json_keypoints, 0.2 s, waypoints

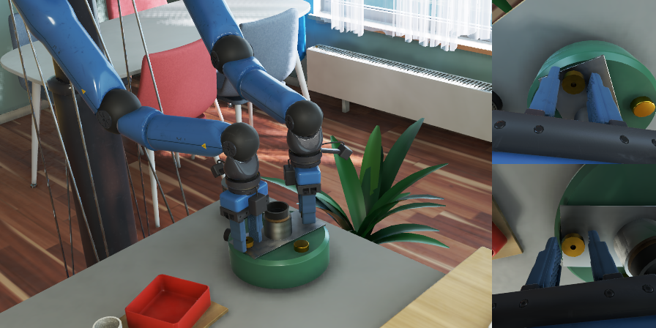R 623 -121 91, 0 0 -100, -4 100 0, 37. L 646 40 90, 0 0 -100, 76 -65 0, 37. Base. Camera 1571 -999 912, -65 61 -45, 71 70 -7
{"right": {"points": [623.2, -120.7, 211.1, 624.6, -149.4, 91.2, 622.2, -92.6, 91.0]}, "left": {"points": [646.5, 40.6, 209.9, 667.7, 21.9, 89.9, 624.5, 59.0, 90.0]}, "base": [0.0, 0.0, 0.000]}

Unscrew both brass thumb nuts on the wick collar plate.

{"right": {"points": [622.6, -120.5, 210.5, 610.1, -146.4, 90.6, 635.1, -95.3, 90.5]}, "left": {"points": [645.7, 40.8, 210.3, 656.0, 13.7, 90.4, 636.2, 67.1, 90.2]}}
